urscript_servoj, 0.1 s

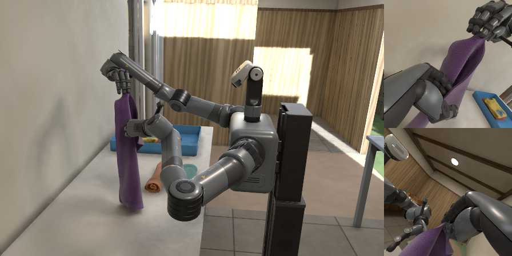R joints 92 33 -18 39 141 -111 -53, 563 -54 1326, -37 61 -70, -37 60 71, 0, tips 15 43 121, 24 54 124, 6 54 124, -13 49 121. L joints 51 69 -41 140 46 -44 122, 499 -24 1184, 5 -90 -43, -100 -5 0, 33, tips 17 -23 123, 26 -72 125, 6 -73 124, -15 -73 121. Torso joints 628. Base. Camera 157 1263 1605, 9 -95 -30, -99 -11 3
servoj([1.6048, 0.5835, -0.3224, 0.6786, 2.4605, -1.9313, -0.9298]) # right
rq_move(255) # right
set_thumb([0.015, 0.043, 0.121]) # right
set_index([0.024, 0.054, 0.124]) # right
set_middle([0.006, 0.054, 0.124]) # right
set_ring([-0.013, 0.049, 0.121]) # right
servoj([0.8932, 1.2097, -0.7109, 2.4515, 0.8033, -0.7681, 2.1318]) # left
rq_move(168) # left
set_thumb([0.017, -0.023, 0.123]) # left
set_index([0.026, -0.072, 0.125]) # left
set_middle([0.006, -0.073, 0.124]) # left
set_ring([-0.015, -0.073, 0.121]) # left
set_torso([0.628])
set_base([0.000, 0.000, 0.0000])

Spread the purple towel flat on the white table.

servoj([1.6047, 0.5835, -0.3220, 0.6790, 2.4614, -1.9319, -0.9296]) # right
set_thumb([0.021, 0.070, 0.107]) # right
set_index([0.022, 0.036, 0.115]) # right
set_middle([0.006, 0.045, 0.120]) # right
servoj([0.9003, 1.1682, -0.7352, 2.4435, 0.7598, -0.7914, 2.1464]) # left
set_thumb([0.017, -0.021, 0.123]) # left
set_index([0.026, -0.072, 0.124]) # left
set_middle([0.006, -0.072, 0.124]) # left
set_ring([-0.015, -0.072, 0.121]) # left
set_base([0.000, 0.000, 0.0001])
